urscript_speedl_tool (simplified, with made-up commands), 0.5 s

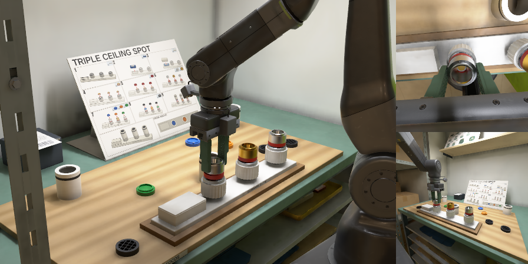R 42 452 992, 0 100 0, 67 0 75, 44. Base. Camera 574, 1 36 93, 100 -1 0

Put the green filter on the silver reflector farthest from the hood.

speedl(in_tool([-0.001, -0.001, 0.007, 0.00, 0.00, 0.00]), a=5)
rq_move(119)
set_base([0.000, 0.000, 0.000])
